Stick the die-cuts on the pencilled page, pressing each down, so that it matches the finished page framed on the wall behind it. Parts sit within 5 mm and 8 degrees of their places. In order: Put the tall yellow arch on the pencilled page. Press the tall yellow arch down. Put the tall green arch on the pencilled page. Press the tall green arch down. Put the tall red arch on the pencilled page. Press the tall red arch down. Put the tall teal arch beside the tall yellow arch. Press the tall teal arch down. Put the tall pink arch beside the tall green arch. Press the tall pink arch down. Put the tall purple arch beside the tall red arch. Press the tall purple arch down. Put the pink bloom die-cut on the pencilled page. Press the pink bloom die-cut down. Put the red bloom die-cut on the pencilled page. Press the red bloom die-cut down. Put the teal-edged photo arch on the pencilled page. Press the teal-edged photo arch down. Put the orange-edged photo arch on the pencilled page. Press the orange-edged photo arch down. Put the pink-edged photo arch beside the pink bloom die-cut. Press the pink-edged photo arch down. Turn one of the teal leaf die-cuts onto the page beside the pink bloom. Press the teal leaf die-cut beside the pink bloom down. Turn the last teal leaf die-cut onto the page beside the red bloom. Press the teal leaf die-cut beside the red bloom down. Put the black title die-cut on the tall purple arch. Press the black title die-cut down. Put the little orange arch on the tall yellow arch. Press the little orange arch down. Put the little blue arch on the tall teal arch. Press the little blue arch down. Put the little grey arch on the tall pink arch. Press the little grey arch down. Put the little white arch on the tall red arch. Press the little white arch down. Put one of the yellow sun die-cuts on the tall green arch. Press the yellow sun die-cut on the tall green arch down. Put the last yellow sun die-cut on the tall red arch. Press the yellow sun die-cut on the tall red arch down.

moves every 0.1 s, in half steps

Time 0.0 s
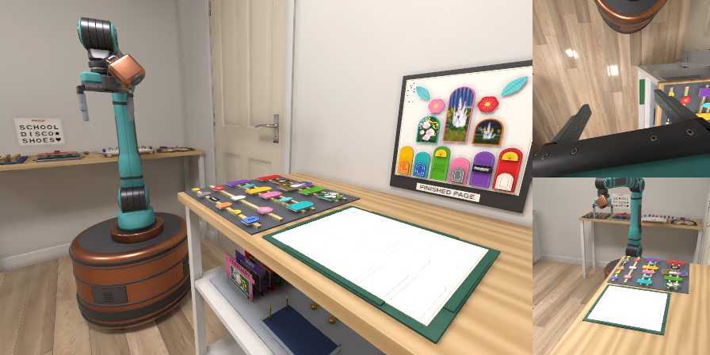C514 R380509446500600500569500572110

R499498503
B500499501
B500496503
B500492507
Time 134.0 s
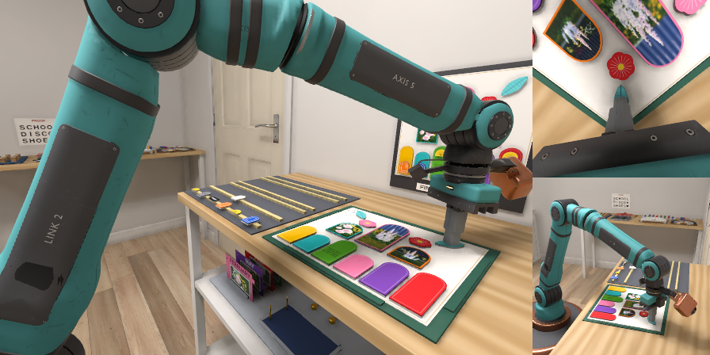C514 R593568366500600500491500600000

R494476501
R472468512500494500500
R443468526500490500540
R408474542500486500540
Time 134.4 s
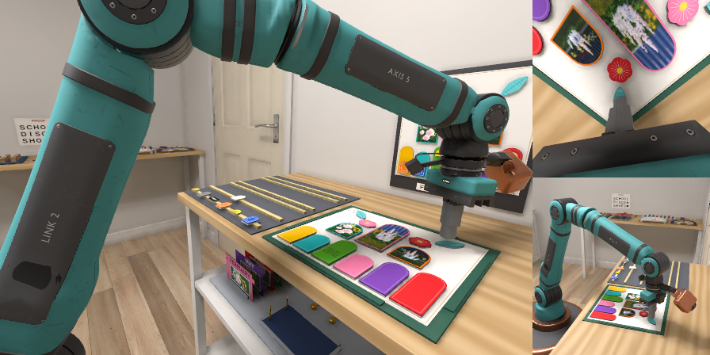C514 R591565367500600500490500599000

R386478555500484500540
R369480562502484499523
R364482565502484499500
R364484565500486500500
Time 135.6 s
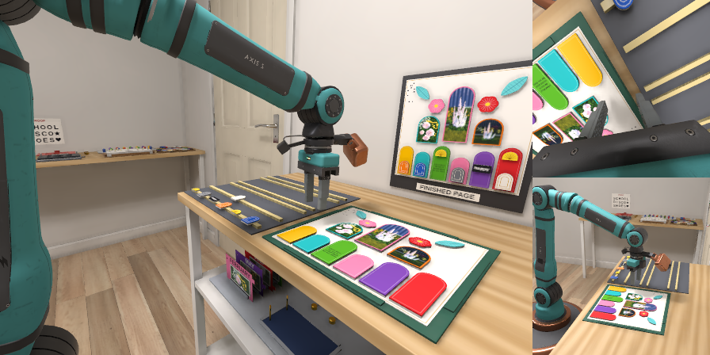C514 R530559397500600500465501594050

R364494565503484501500
R364496565502486499500
R365496567502486499500
R364498568501486502500
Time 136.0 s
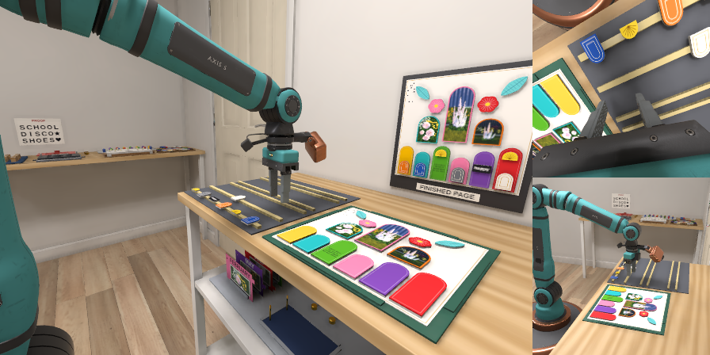C514 R508559408501600500457500590050

R364500568501484502500
R365500567501484502500
R365502567501484502500
R365504567501484502500
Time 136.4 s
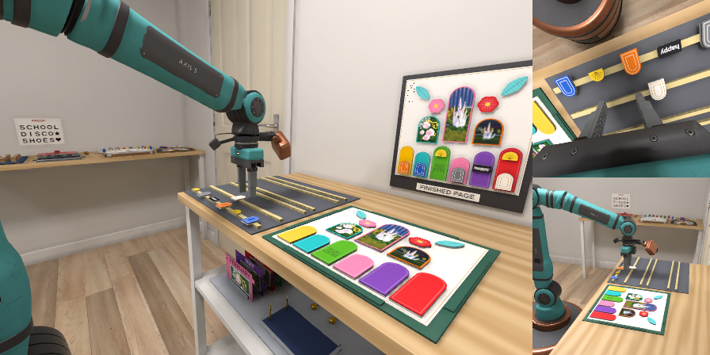C514 R483559420501600500448501585050

R367504566501486502500
R383506557501486502500
R406506545501486502500
R442504527
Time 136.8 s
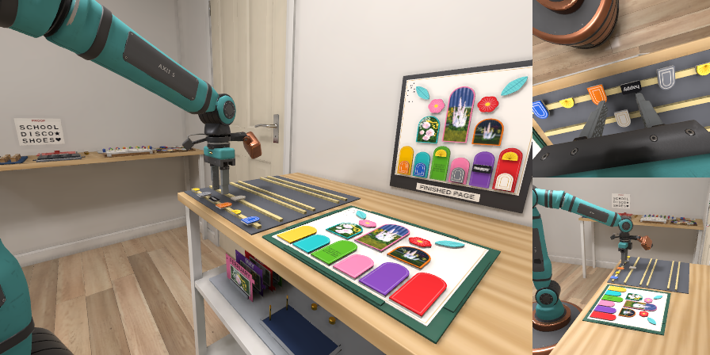C514 R465560429501600499442501581050

R471502514
hold
hold
hold
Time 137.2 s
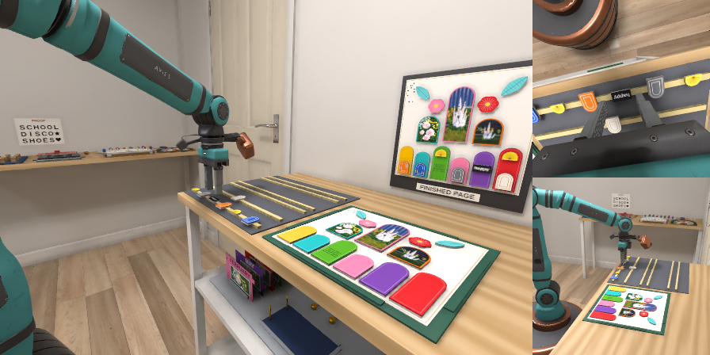C514 R460561432500600500439500579050

hold
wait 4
R499516498
R499532498
R499538498
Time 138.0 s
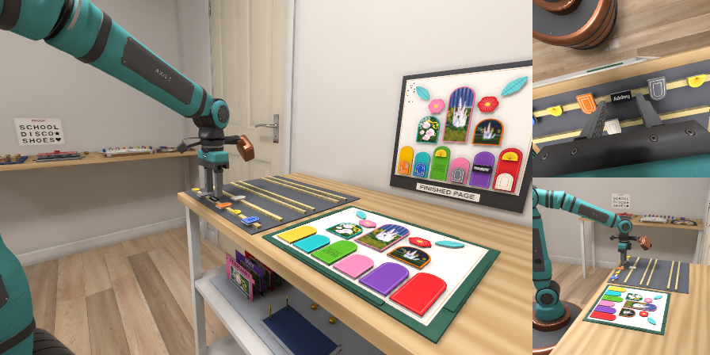C514 R460564432500600500439500579050

R499532498
R499516498502498499500
hold
hold
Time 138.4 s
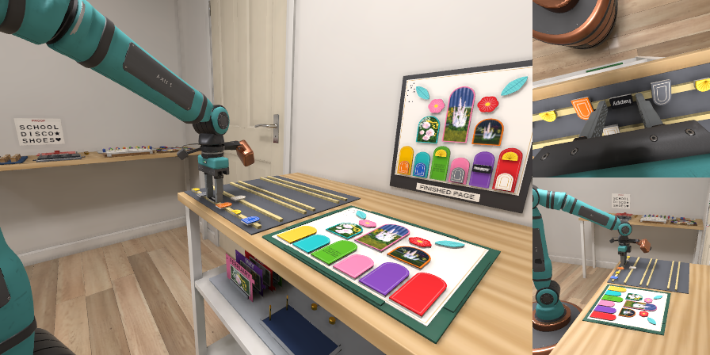C514 R460567431500600500438500579050

R499498498500500500500
R499498498500500500483
hold
hold
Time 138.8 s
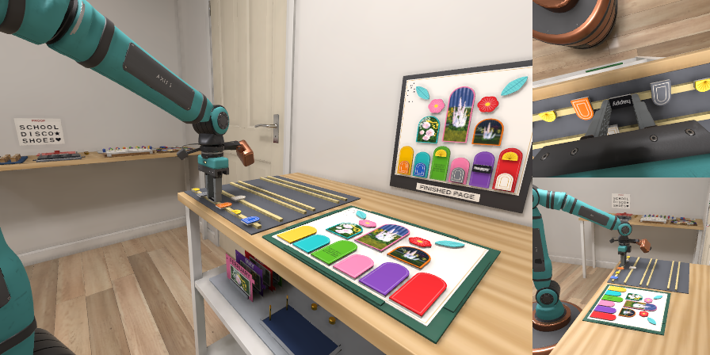C514 R460567432500600500438500579037

hold
hold
R500498500500500500494
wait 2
R499486498
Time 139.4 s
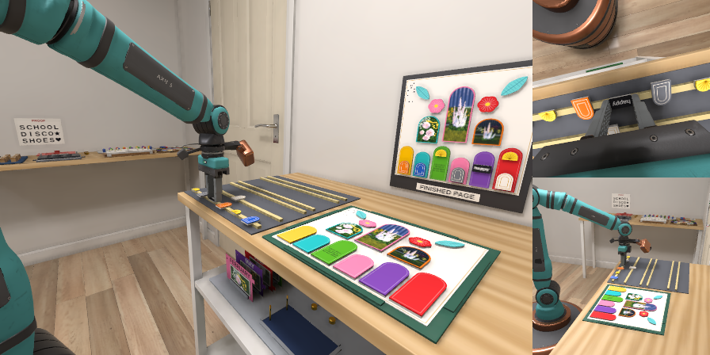C514 R460567432500600500438500579037

R501474495
R517468478
R538472457
R564478431
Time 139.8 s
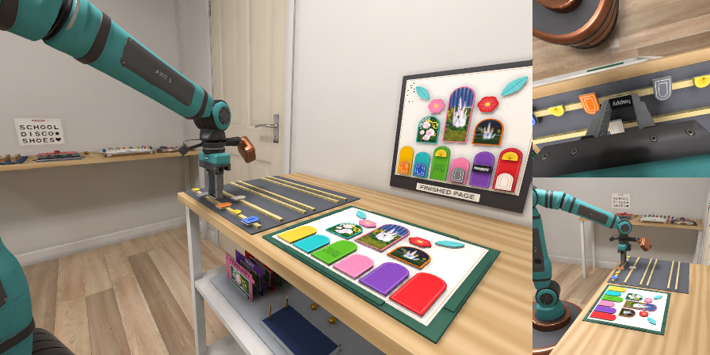C514 R462563429500600500438500579037

R582480413
R592482403
R596484398
R595486396
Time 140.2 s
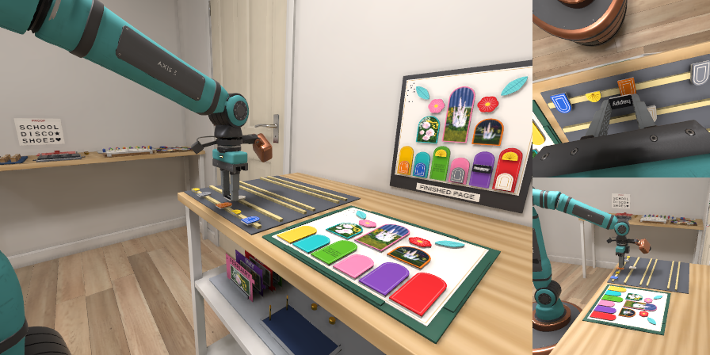C514 R474561417499600501438499579037

R597488395
R597490395
R598490397
R598492397
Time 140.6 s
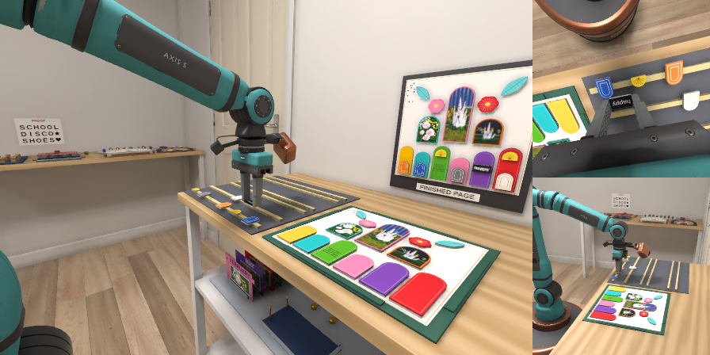C514 R492559398499600501438499579037

R598494397
R597496395
R597498395
R595500396
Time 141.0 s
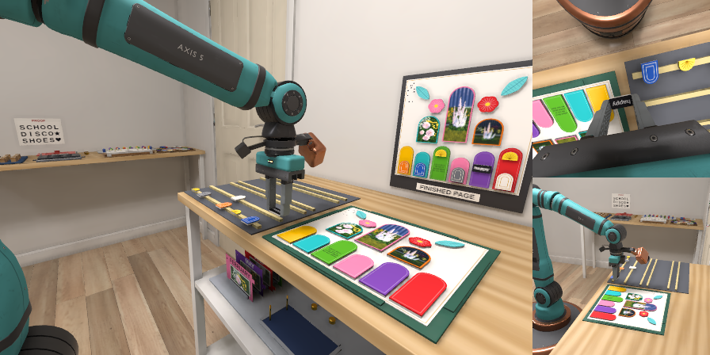C514 R508559382499600501438499579037

R595502396
R595502396
R597504395
R598506397
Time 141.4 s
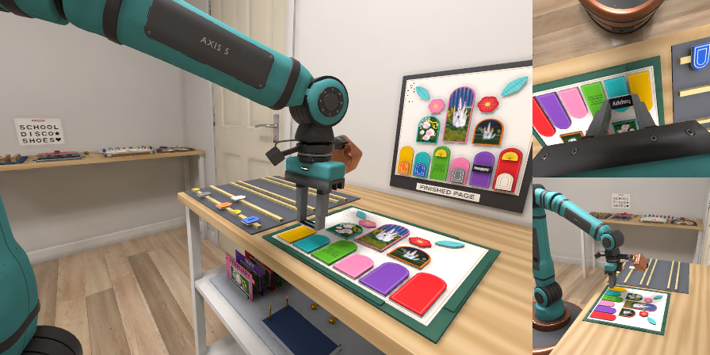C514 R523559365500600501438499579037

R598508397
R598510397
R594510399
R582512411
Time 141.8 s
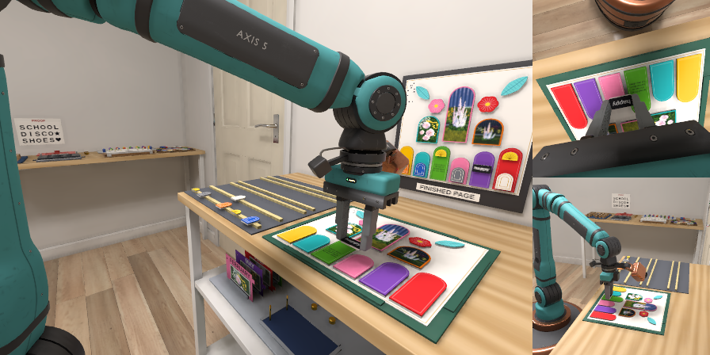C514 R539561349500600501438499579037

R565512428
R540508454
hold
R505500493
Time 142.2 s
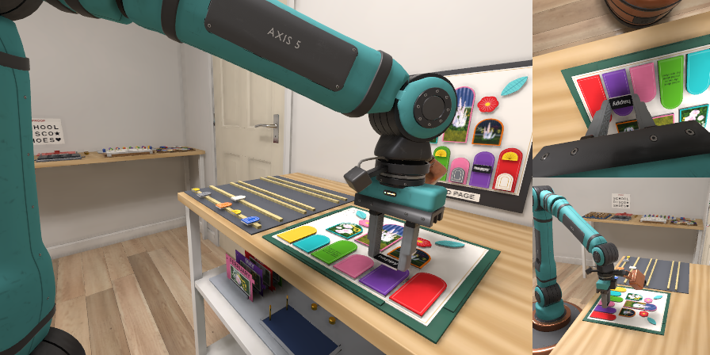C514 R548563340500600500438500579037

hold
hold
R499510498
R500520500
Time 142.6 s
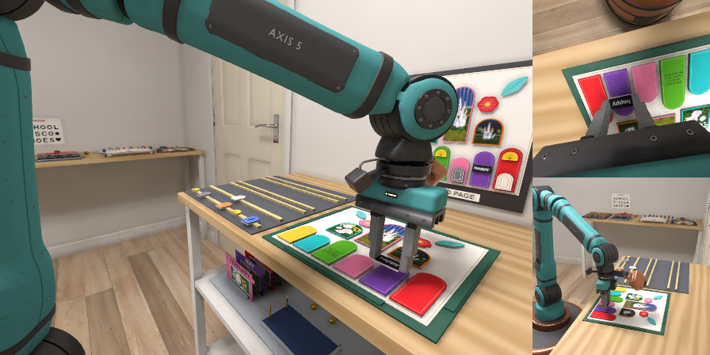C514 R548563340500600500438500579037

R500526500
R500524500
hold
R496506498500500500510
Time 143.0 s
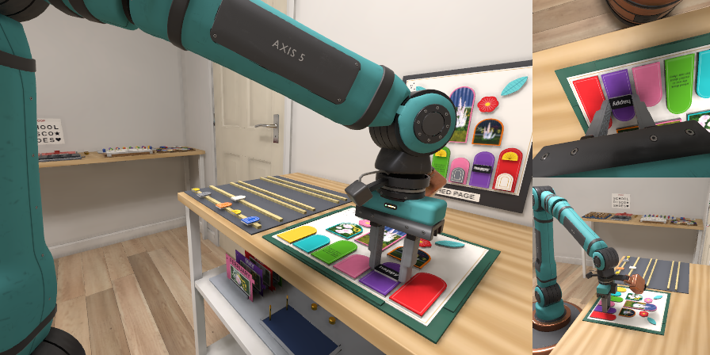C514 R548567340500600500438500579039

R496500498500500500507
R497496499
R497488499
R497480499
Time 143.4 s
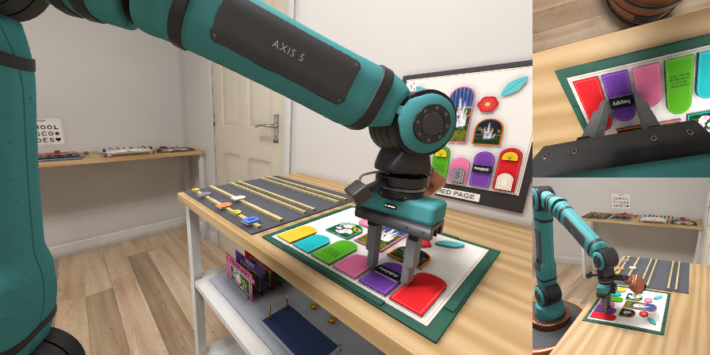C514 R548567340500600500438500579044

R499480498
R499486498500500500460
R499494498500500500460
R499498498500500500477
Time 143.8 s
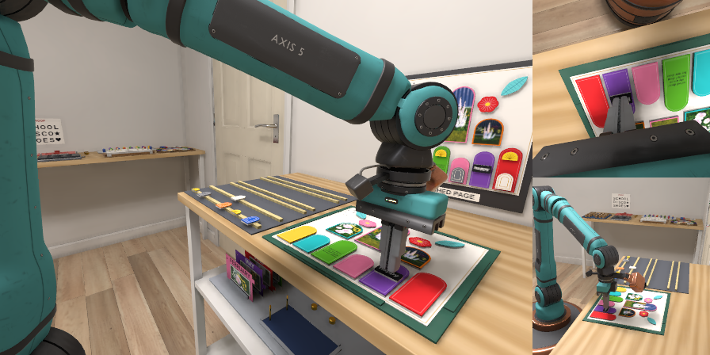C514 R548565340500600500438500579000

R499502498
R499506498
R497510499
R497512499
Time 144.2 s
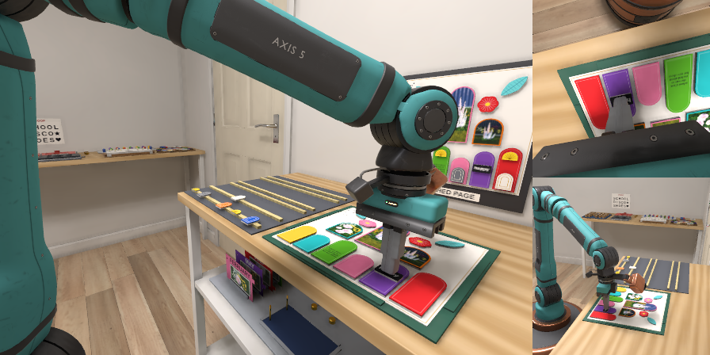C514 R549566340500600500438500579000

hold
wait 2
R497488499
R494476501
R476468519
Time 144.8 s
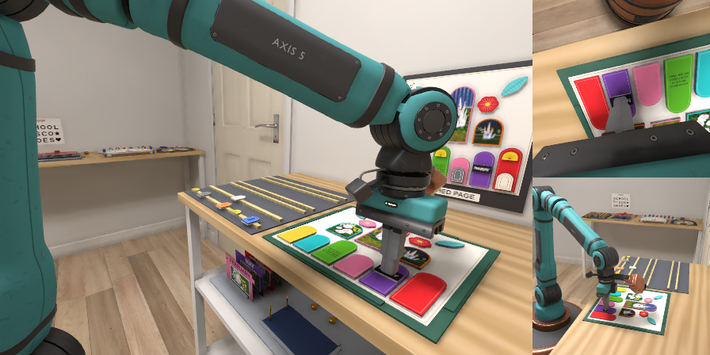C514 R548566340500600500438500579000

R454468540500500500540
R429472569500500500540
R410476587500500500539
R398478599
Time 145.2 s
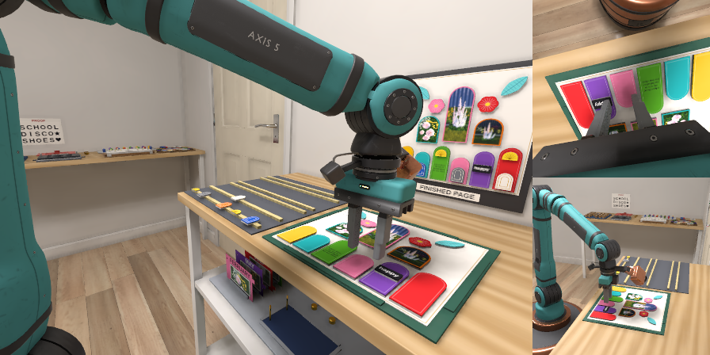C514 R539562349500600500438500579042

R393482602
R394484603
R392486604
R394488603
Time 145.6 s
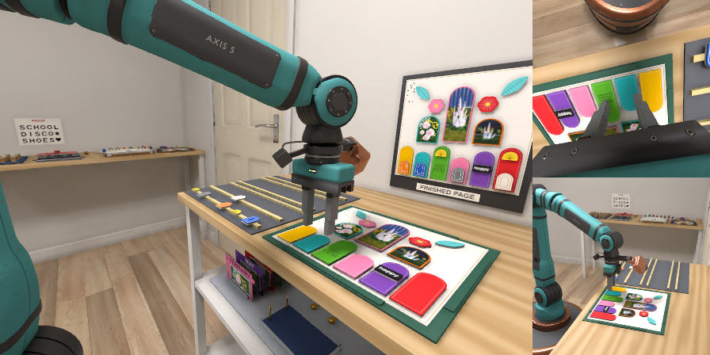C514 R524559363500600499438501579042

R392490604
R392492604
R392494604
R392496604
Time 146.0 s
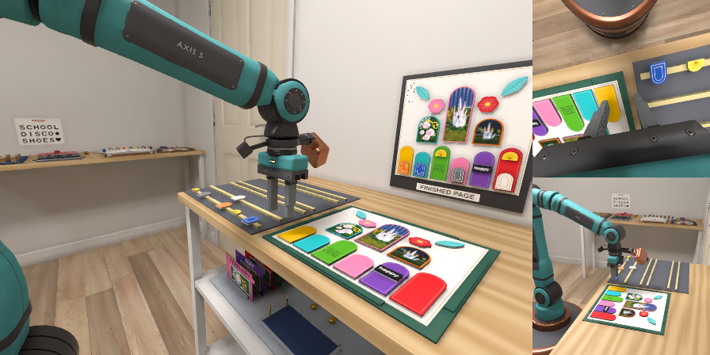C514 R507558380500600499438501579042

R392500604
R392502604
R392504604
R395506605
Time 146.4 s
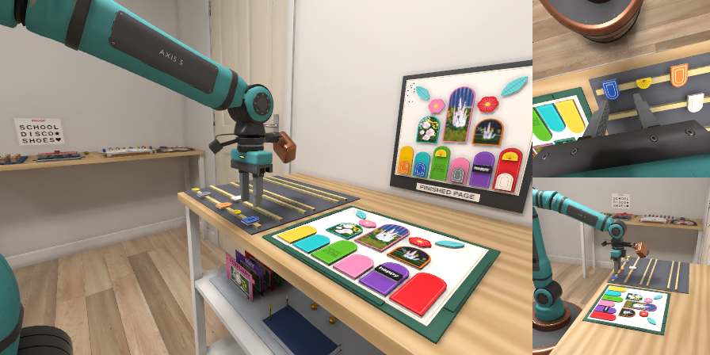C514 R488558399500600499438501579042

R395508602
R409512590
R424512572
R453508546
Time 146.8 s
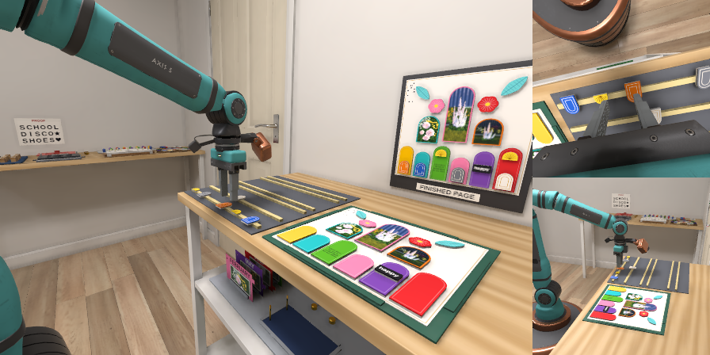C514 R472560415500600499438501579042

hold
R492500507
hold
hold
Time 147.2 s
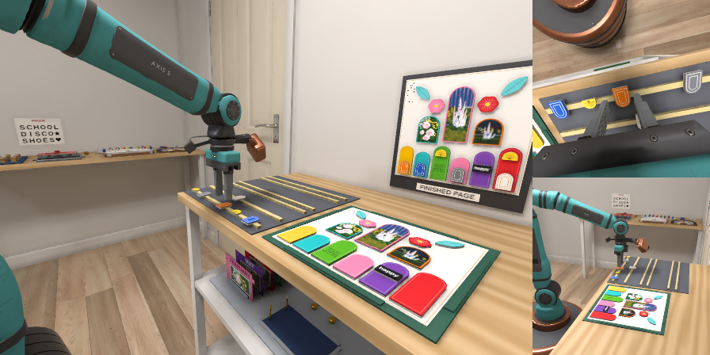C514 R469561418500600500438500579042

R498516501
R498532501
R498538501
R497530499
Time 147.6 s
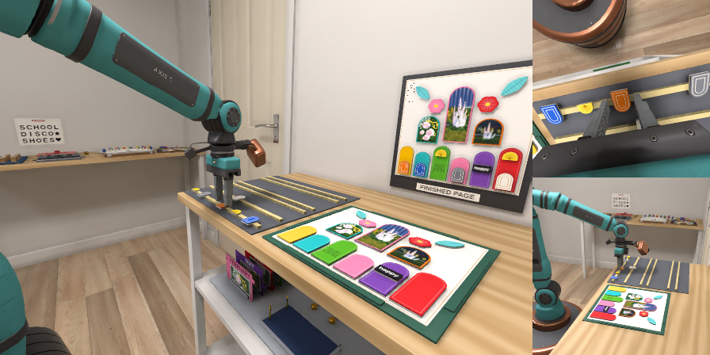C514 R469566418499600500438500579042

R499516498502502499500
hold
hold
hold
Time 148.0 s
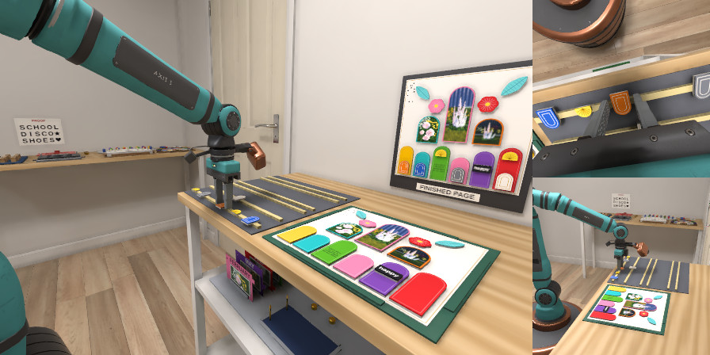C514 R469567418500600500439500579042

R499498498500500500483
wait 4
R497498499500500500494
hold
hold
hold
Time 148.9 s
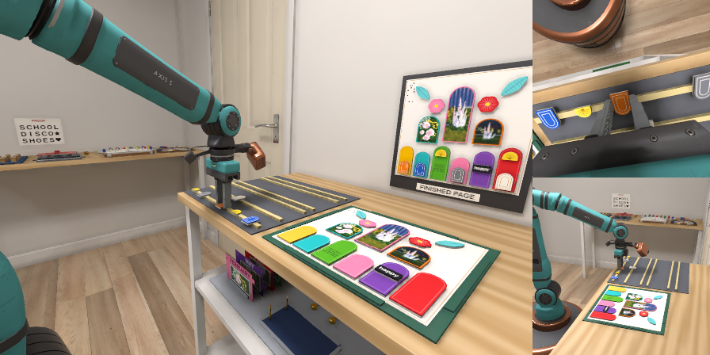C514 R469567418500600500439500579029

R499486498
R504474495
R520464479
R541464455
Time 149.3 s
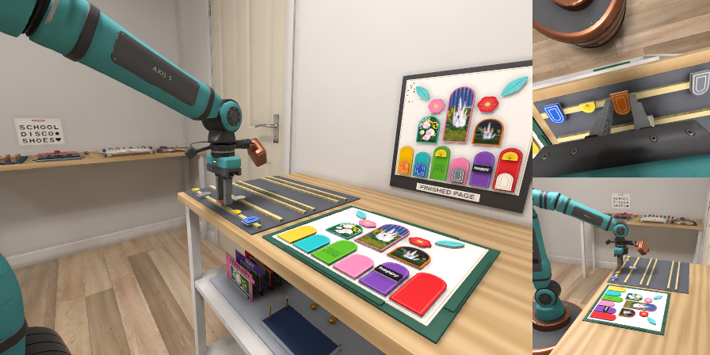C514 R471564417500600500439500579029

R567468429
R584472410
R597476400
R601482395
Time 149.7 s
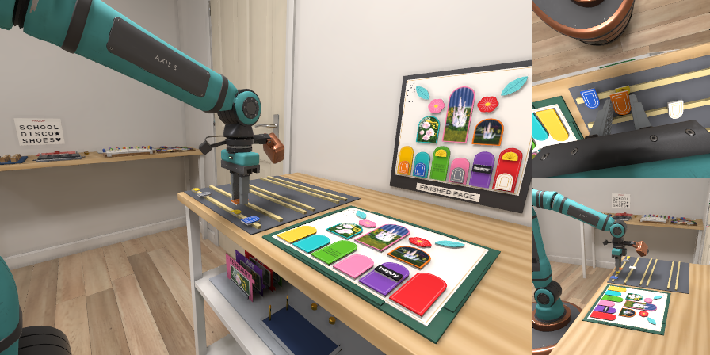C514 R484559403499600501439499579029

R602490392
R602500392
R602508392
R599514396
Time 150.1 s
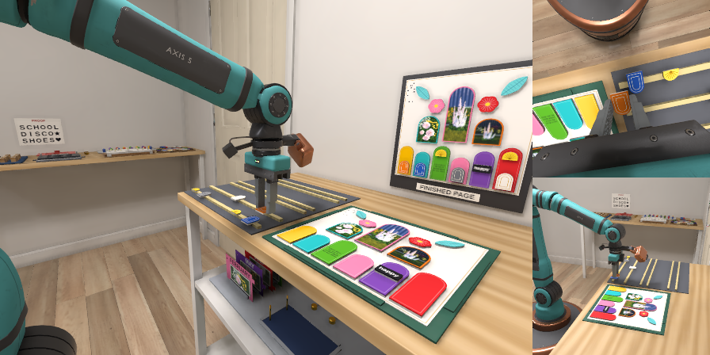C514 R499559388499600501439499579029

R587518408
R571520424
R544516452
hold
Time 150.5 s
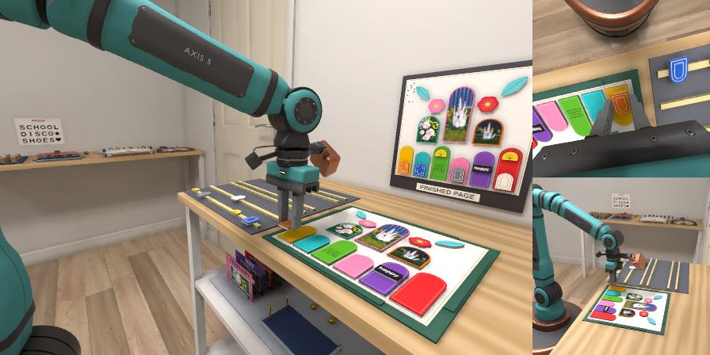C514 R512563374499600501439499579029

R504502491
hold
R499498498
hold
R500504500
R498514501
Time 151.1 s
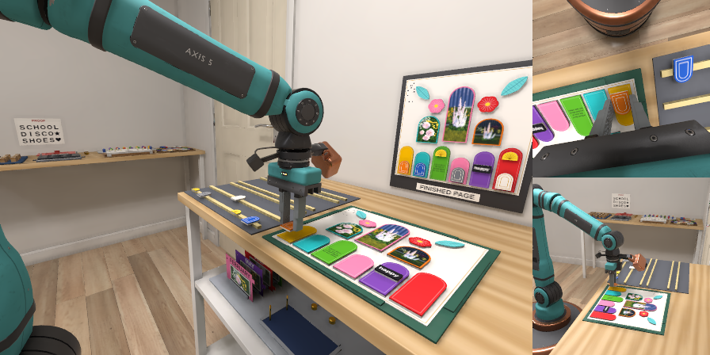C514 R513563374500600500439500579029

R498524501
R498524501
R499518498
R499510498
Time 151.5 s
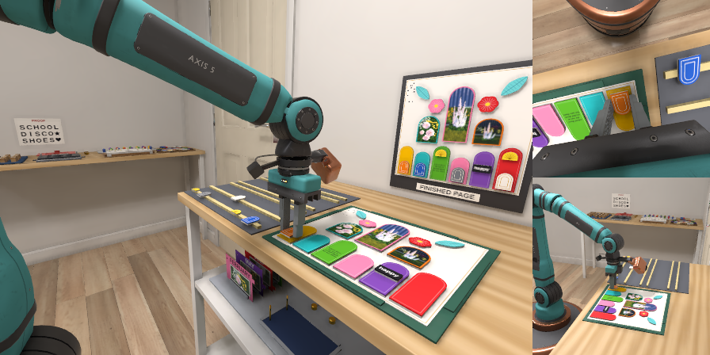C514 R513567374500600500439500579029

R499504498499500498510
R497500499499500498507
hold
R497496499
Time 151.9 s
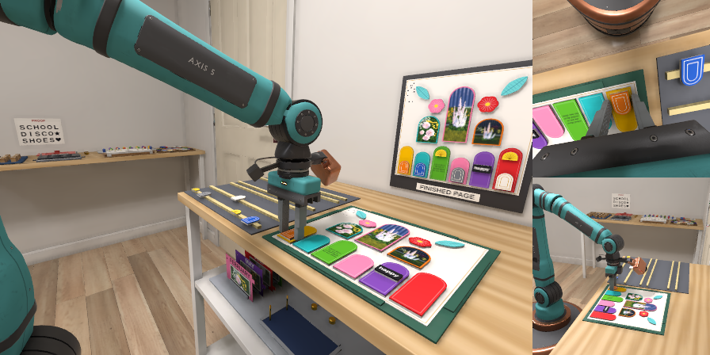C514 R513568374500600500439500579036

R499492498
R499482498
R499478498
R500482500
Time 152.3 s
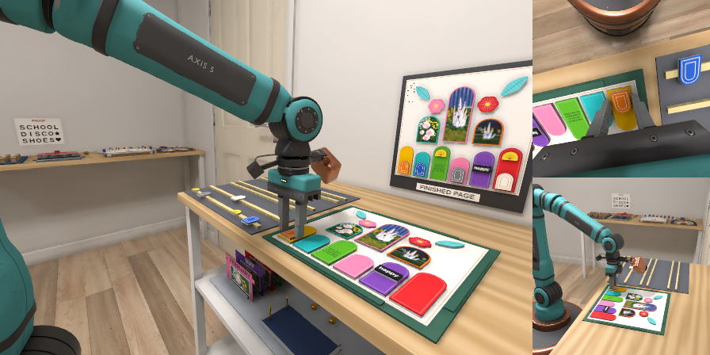C514 R513566374500600500439500579036

R501490502500500500464
R504496502
R503500501
R500504500
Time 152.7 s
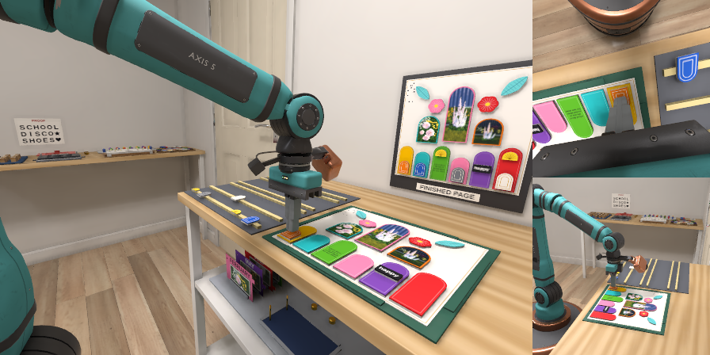C514 R513565374500600500439500579000

R497510499
R497512499
R497510499
hold
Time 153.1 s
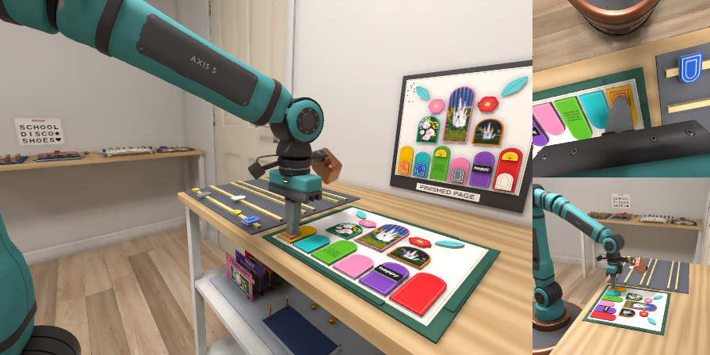C514 R513567374500600500439500579000

hold
R499488498
R496476500
R481468511
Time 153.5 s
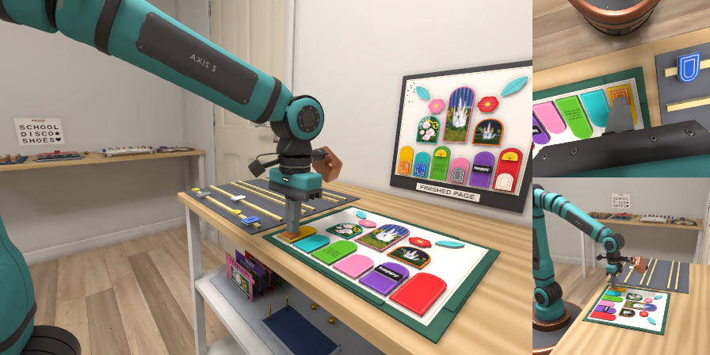C514 R513565375500600500439500579000

R461466525502500499540
R437472543502500499540
R421476555502500499540
R412482563500500500523
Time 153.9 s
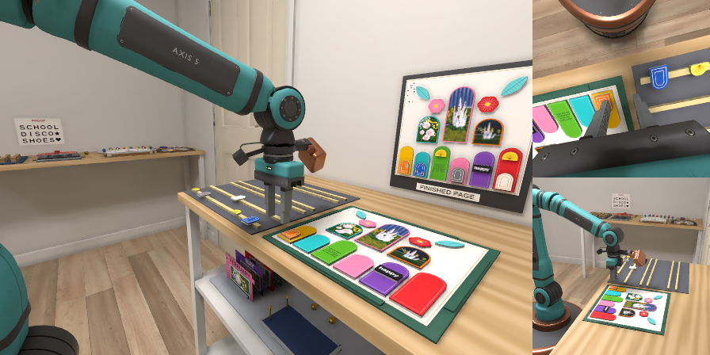C514 R504561382501600500439500579042

R412490563
R421498555
R436502544
R458502527
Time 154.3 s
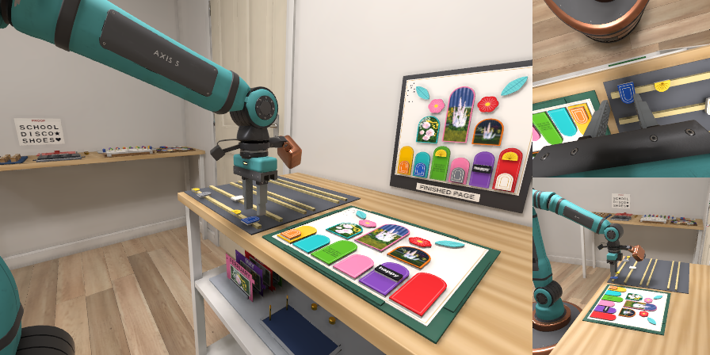C514 R491561390501600500439501579042

hold
hold
hold
hold
R497516499501498502500
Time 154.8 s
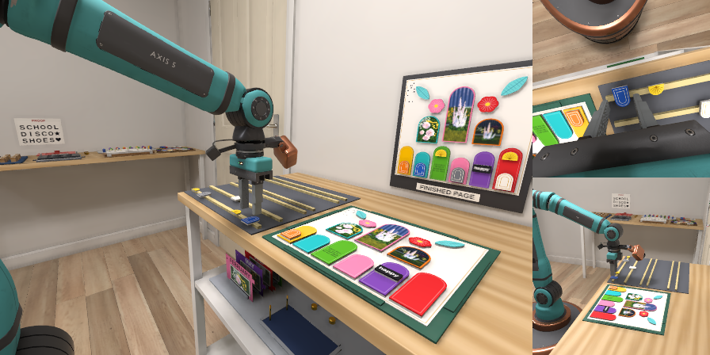C514 R490561391501600500439500579042

R497532499
R497540499
R497530499
R499516498
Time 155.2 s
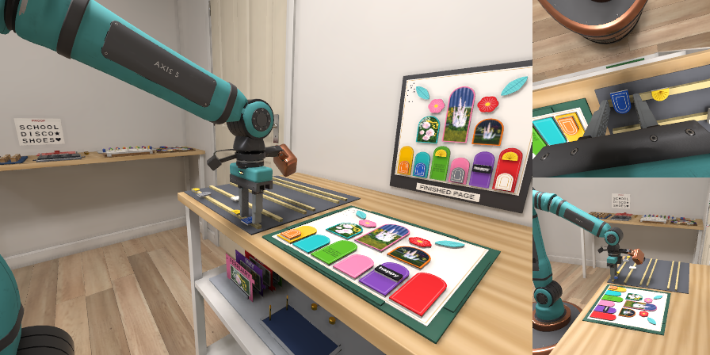C514 R490567392500600500438500579042

hold
hold
hold
R497498499500500500483
hold
